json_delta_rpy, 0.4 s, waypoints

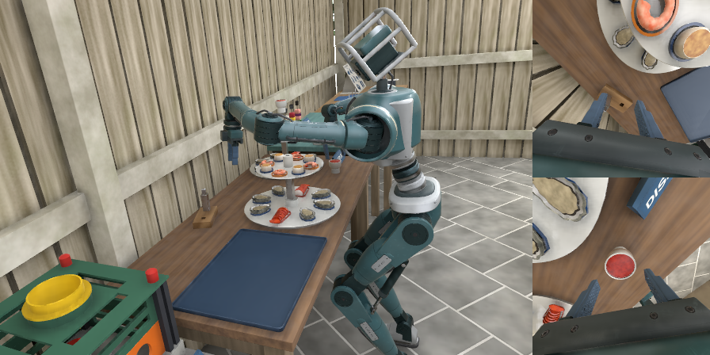R 275 -290 870, -12 14 -98, -71 -71 -1, 78. L 558 189 1001, 10 9 -99, -67 74 0, 49. Base. Camera -141 1450 1446, 39 -86 -35, -92 -37 -10

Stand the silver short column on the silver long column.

{"right": {"position": {"x": 0.1, "y": 0.0, "z": -0.1}}, "left": {"position": {"x": 119.2, "y": 58.4, "z": -73.1}, "rotation": {"roll": 2.8, "pitch": -3.2, "yaw": -25.4}}, "base": {"forward": 0.0, "left": 0.2, "turn_left": 0.0}}
